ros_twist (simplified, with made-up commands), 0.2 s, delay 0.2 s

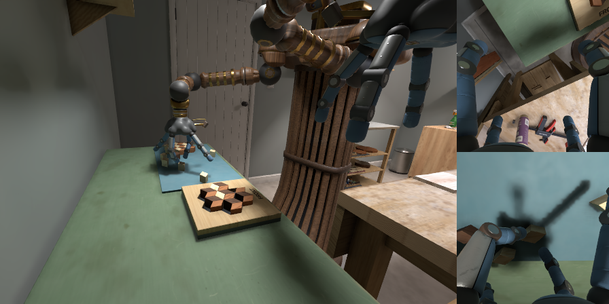R 656 -189 70, 0 0 -100, 87 50 0, 39, tips 0 -29 179, 146 0 158, 0 29 179, -144 0 160. L 633 528 335, 0 0 -100, 0 -100 0, 195, tips 0 110 179, 110 0 179, 0 -110 179, -110 0 179. Base. Camera 1018 635 377, -58 -76 -30, -80 59 4

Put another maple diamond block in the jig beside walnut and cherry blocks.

right_twist: {linear: {x: 0.000, y: 0.002, z: -0.012}, angular: {x: 0.00, y: 0.00, z: 0.00}}
right_gripper: {position: 0.039}
right_thumb: {thumb_x: 0.000, thumb_y: 0.000, thumb_z: 0.000}
right_index: {index_x: 0.000, index_y: 0.000, index_z: 0.000}
right_middle: {middle_x: 0.000, middle_y: 0.000, middle_z: 0.000}
right_ring: {ring_x: 0.000, ring_y: 0.000, ring_z: 0.000}
left_twist: {linear: {x: 0.000, y: 0.000, z: 0.000}, angular: {x: 0.00, y: 0.00, z: 0.00}}
left_gripper: {position: 0.195}
left_thumb: {thumb_x: 0.000, thumb_y: 0.000, thumb_z: 0.000}
left_index: {index_x: 0.000, index_y: 0.000, index_z: 0.000}
left_middle: {middle_x: 0.000, middle_y: 0.000, middle_z: 0.000}
left_ring: {ring_x: 0.000, ring_y: 0.000, ring_z: 0.000}
cmd_vel: {linear: {x: 0.000, y: 0.000}, angular: {z: 0.00}}
